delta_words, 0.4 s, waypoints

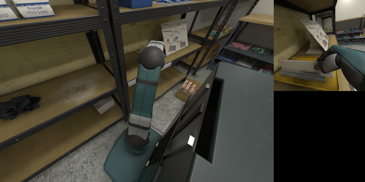R 161 408 840, -36 63 69, 87 -4 49, 0, tips 15 42 124, 21 54 125, 5 54 125. Base. Head -54 49. Camera 1129, 0 75 66, 100 0 0

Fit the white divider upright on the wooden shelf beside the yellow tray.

R left 24 up 1 near 123 cw 1 open 1t505533482i499479489m499489494 B500500500 E501500
